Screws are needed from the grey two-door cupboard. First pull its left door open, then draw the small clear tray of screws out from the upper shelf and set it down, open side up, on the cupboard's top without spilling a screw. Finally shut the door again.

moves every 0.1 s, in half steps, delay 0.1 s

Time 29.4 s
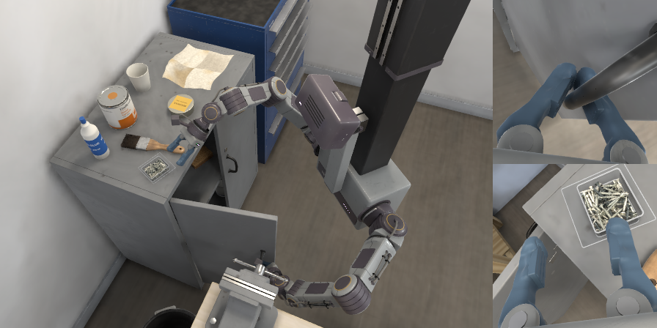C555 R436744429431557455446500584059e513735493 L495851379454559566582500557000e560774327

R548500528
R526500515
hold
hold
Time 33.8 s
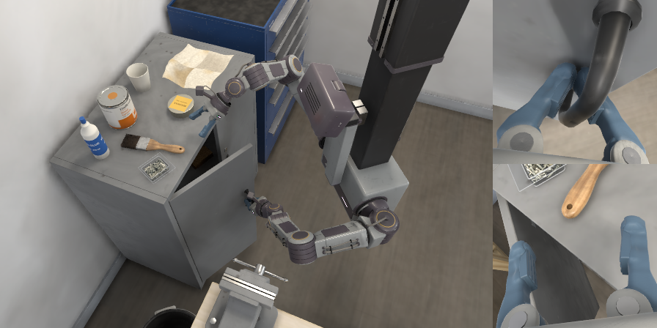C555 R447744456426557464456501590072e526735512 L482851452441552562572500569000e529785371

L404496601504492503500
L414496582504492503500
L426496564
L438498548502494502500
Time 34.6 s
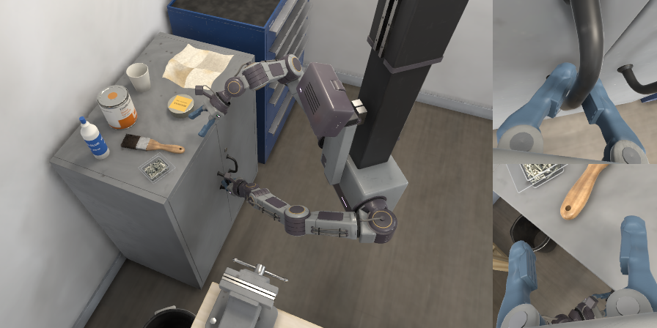C555 R447744456426557464456501590072e526735512 L461850470436549560568500573000e530795395

hold
hold
hold
hold
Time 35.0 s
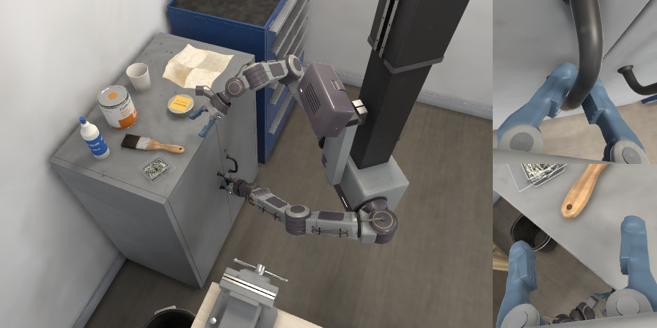C555 R447744456426557464456501590072e526735512 L461850470436549560568500573000e530795395

hold
L500498498500500500528
hold
L500500498
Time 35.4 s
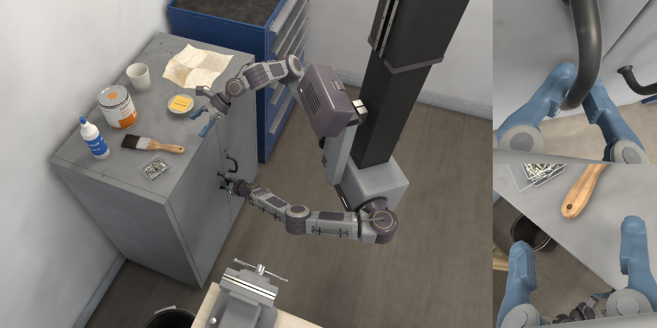C555 R447744456426557464456501590072e526735512 L461850470436549560568500573010e530795395

hold
hold
hold
hold
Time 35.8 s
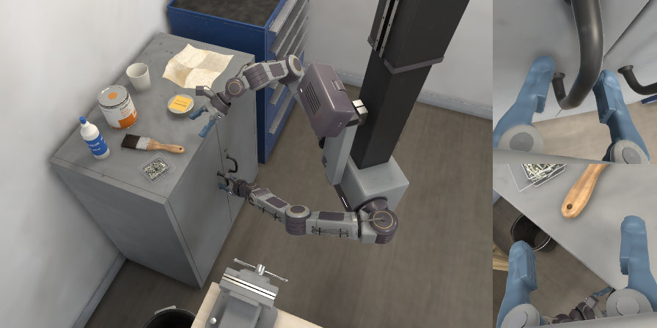C555 R447744456426557464456501590072e526735512 L461850470436549560568500573034e530795395

hold
L505498495
L516494484
L532484468500500500510
L550472449
L563458440500500500529
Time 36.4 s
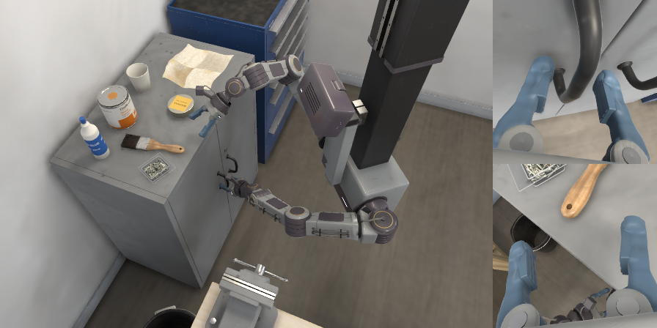C555 R447744456426557463456501590072e526735512 L464849467436549559568500573034e529791389

L568446435
L561444442500500500530
L550450453e506442437
L534464469
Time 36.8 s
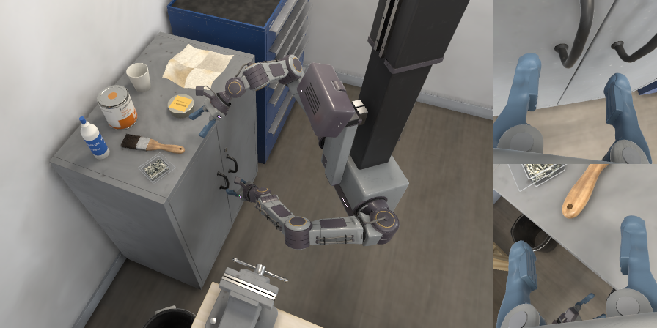C555 R447744456426557463456501590072e526735512 L474841458436549559568500573064e528782375

L520480483
hold
L504496498
hold
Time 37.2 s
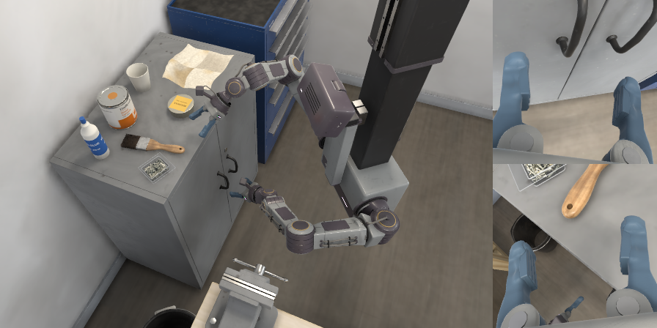C555 R447744456426557463456501590072e526735512 L477838455436549559568500573072e529779373

hold
L500500500
hold
hold
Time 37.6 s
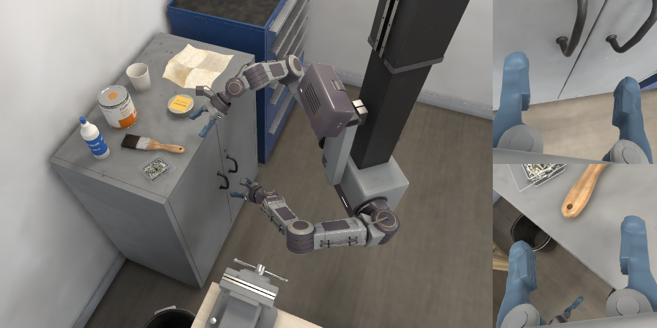C555 R447744456426557464456501590072e526735512 L477838455436549559568500573072e529779373

hold
hold
hold
hold
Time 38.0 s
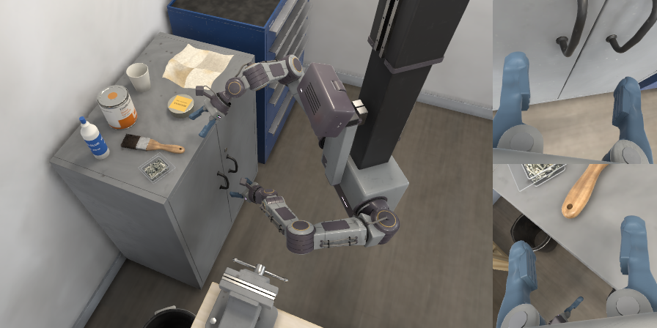C555 R447744456426557464456501590072e526735512 L477838455436549559568500573072e529779373

done
